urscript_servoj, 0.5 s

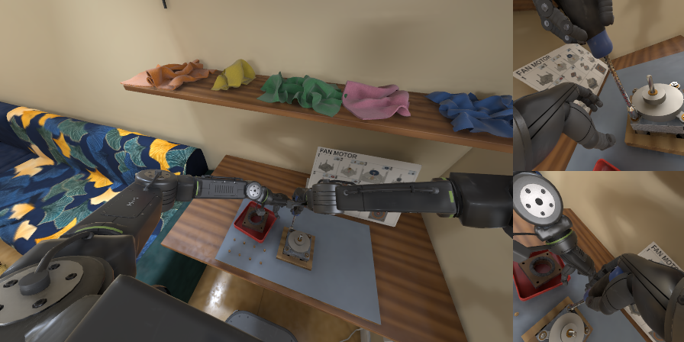R joints 98 23 -121 111 47 -50 95, 479 7 245, -9 10 -99, 95 30 -6, 18, tips 13 22 104, 20 50 106, 5 56 105, -9 36 47, -18 35 43. L joints 60 35 -95 81 110 -19 -33, 517 37 127, -8 -32 -94, -58 78 -22, 49, tips 13 -8 104, 20 -70 106, 5 -70 105, -8 -34 55, -18 -33 50. Torso joints 842. Base. Camera 131 28 754, 66 23 -71, 33 -94 0
servoj([1.7074, 0.3949, -2.1122, 1.9384, 0.8226, -0.8734, 1.6661]) # right
rq_move(197) # right
set_thumb([0.013, 0.022, 0.104]) # right
set_index([0.020, 0.050, 0.106]) # right
set_middle([0.005, 0.056, 0.105]) # right
set_ring([-0.009, 0.036, 0.047]) # right
set_little([-0.018, 0.035, 0.043]) # right
servoj([1.0447, 0.6110, -1.6609, 1.4074, 1.9194, -0.3325, -0.5764]) # left
rq_move(100) # left
set_thumb([0.013, -0.008, 0.104]) # left
set_index([0.020, -0.070, 0.106]) # left
set_middle([0.005, -0.070, 0.105]) # left
set_ring([-0.008, -0.034, 0.055]) # left
set_little([-0.018, -0.033, 0.050]) # left
set_torso([0.842])
set_base([0.000, 0.000, 0.0000])

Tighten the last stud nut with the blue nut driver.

servoj([1.8889, 0.3397, -2.3415, 1.8407, 1.2432, -0.3445, 0.9337]) # right
rq_move(246) # right
set_thumb([0.013, 0.032, 0.102]) # right
set_index([0.020, 0.048, 0.104]) # right
set_middle([0.005, 0.047, 0.102]) # right
set_ring([-0.008, 0.036, 0.047]) # right
servoj([1.0475, 0.6137, -1.6627, 1.4120, 1.9181, -0.3318, -0.5727]) # left
rq_move(98) # left
set_thumb([0.013, -0.009, 0.105]) # left
set_torso([0.841])
set_base([0.000, 0.000, 0.0002])
